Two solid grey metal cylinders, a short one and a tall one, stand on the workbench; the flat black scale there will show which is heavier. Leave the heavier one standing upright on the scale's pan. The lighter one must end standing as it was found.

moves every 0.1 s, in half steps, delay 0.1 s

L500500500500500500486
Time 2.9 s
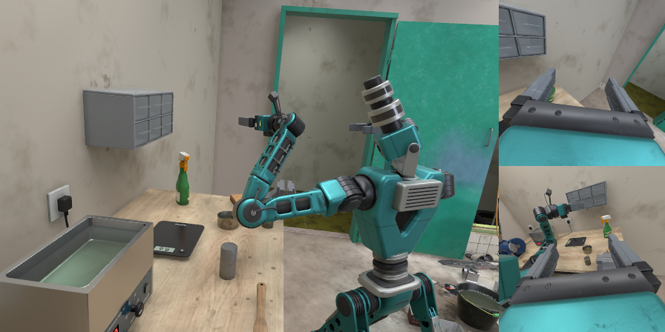C515 R607535558402507483483506598094e673594604 L506533540445507584584496555094e508590463

L496498493497498496500
L492494479492492491500
L485490464489488484500
L480486453485484478500
L479486445483480475500
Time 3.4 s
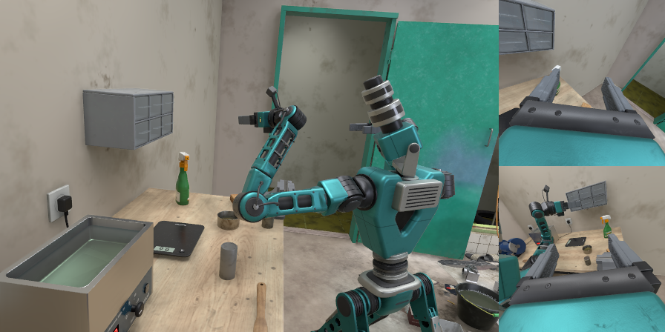C515 R607535558402507483483506598094e673594604 L503531533440520577578492562080e509580457

L480488441483480475500
L481490437483480475500
L481494435482480473500
L482500432484478473500
L484506430487478474500
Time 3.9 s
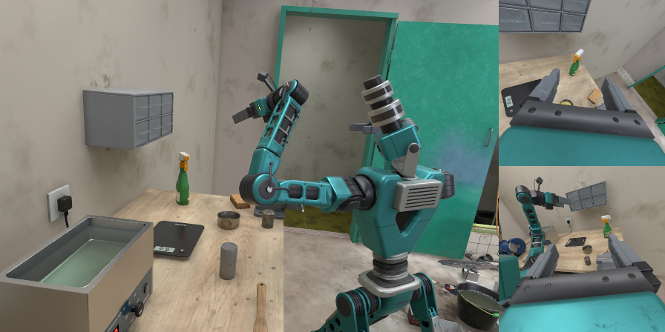C515 R607535558402507483483506598094e673594604 L498529515435548559561485578080e513566448

L487510435487480476500e518478476
L490512443490480480500e529474461
L495514446491482484500e535480452
L494522438490480482500e544484444
L493530426491474477500e555484438
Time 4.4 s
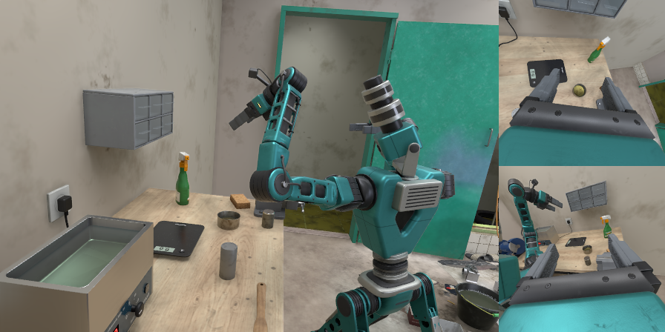C515 R607535558402507483483506598094e673594604 L495533499437564543544484588080e519561441

L496540419491472477500e561492437
L500546418490470480500e565498438
L502552420491468484500e577496437
L504558422489466486500e593492436
L506562421489466488500e593494446
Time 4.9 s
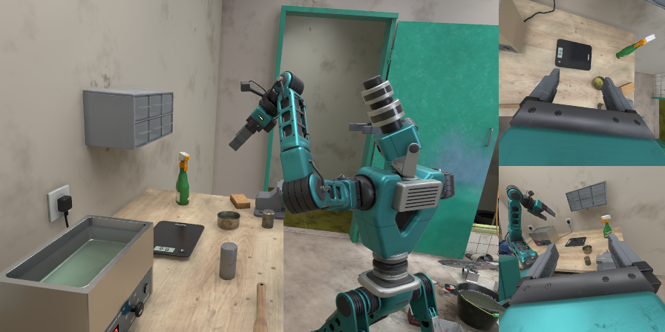C515 R607535558402507483483506598094e673594604 L495545477441579519513486598080e537559423

L507566423490466492500e574510461
L508564429489466494500
L509560435487470495500
L508550447487476497500
L506538460489480498500
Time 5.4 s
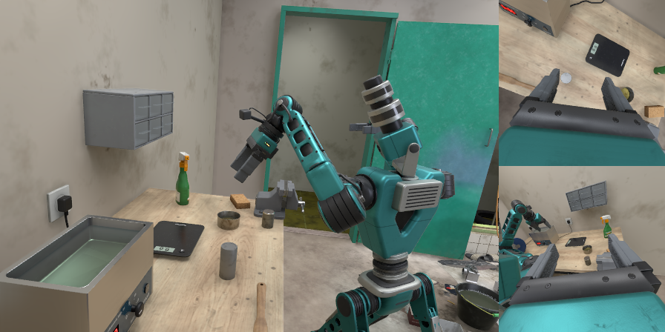C515 R607535558402507483483506598094e673594604 L497564456445583491480498598080e558564412

L503524477494488499500
L502508491498496500500
hold
hold
L496520499502492498500
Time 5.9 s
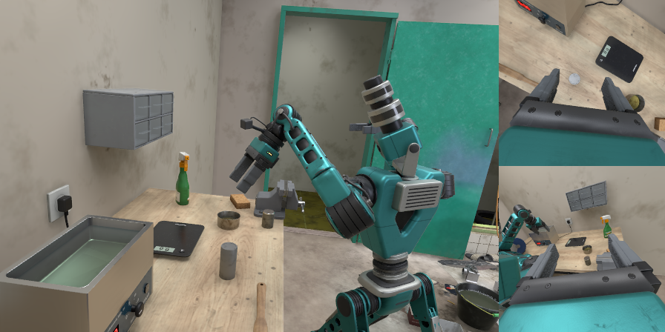C515 R607535558402507483483506598094e673594604 L498567453446583486475500597080e560565411

L491544498503484493500
L493564497504476491500
L498576500506470489500
L509582504508468488500
L520582508508468488500
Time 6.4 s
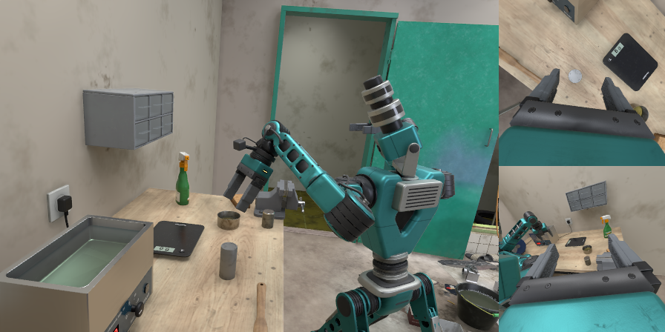C515 R607535558402507483483506598094e673594604 L497583453456587479455499589080e560566411

L522576506506470489500
L517566503506474489500
L508550498504480491500
L499536494503484493500e494510499
L497518496
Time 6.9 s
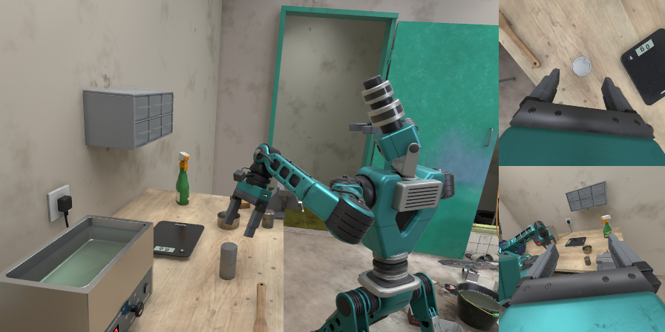C515 R607535558402507483483506598094e673594604 L501601453471592474434500576080e560568410

L498504498
hold
L500500500
L500504500
L493522495
L486544491
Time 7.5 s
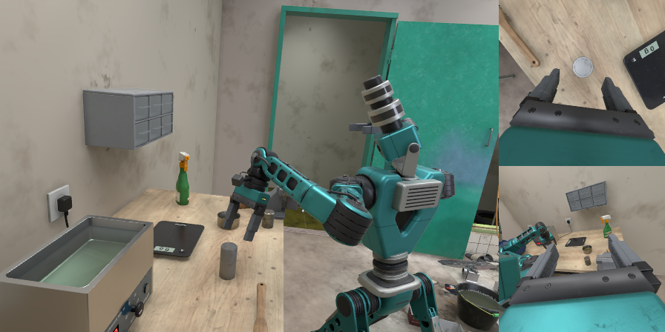C515 R607535558402507483483506598094e673594604 L500603453472592474433500574080e560569410

L481558488
L481562486
L483556485e504520497
L487546488500500500487e502520498
L490532492e504506497
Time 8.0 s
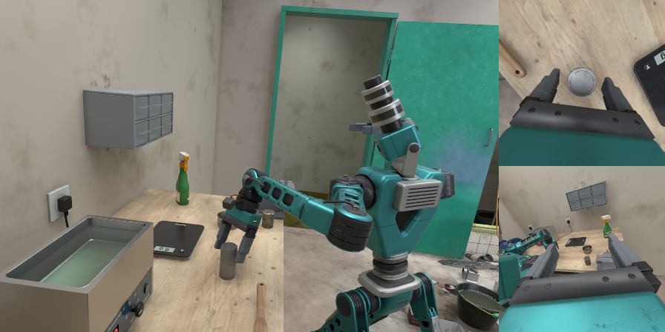C515 R607535558402507483483506598094e673594604 L495619449472593474433501574080e561572410

L494520493e502502500
L497510496
hold
hold
hold
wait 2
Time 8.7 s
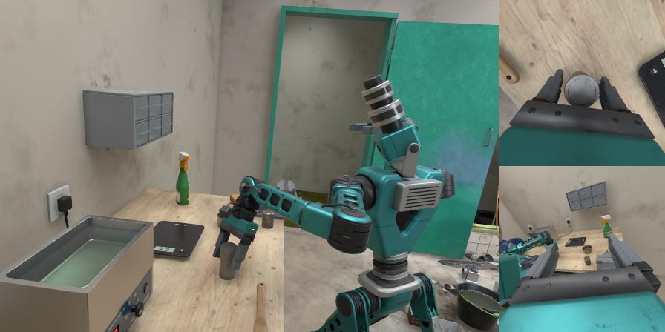C515 R607535558402507483483506598094e673594604 L494623448472593474433501574067e561574410

L500500500500500500460
L500500500500500500460
L500500500500500500460
L500500500500500500460
L500500500500500500460
L500500500500500500490
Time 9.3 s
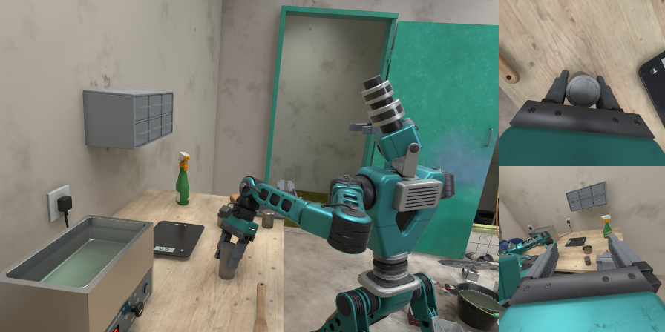C515 R607535558402507483483506598094e673594604 L494623448472593474433501574050e561574410

L500490500500500500490
L500474500500500500490
L492454510500506502500
L479438525500516502500
L459444541500524500500
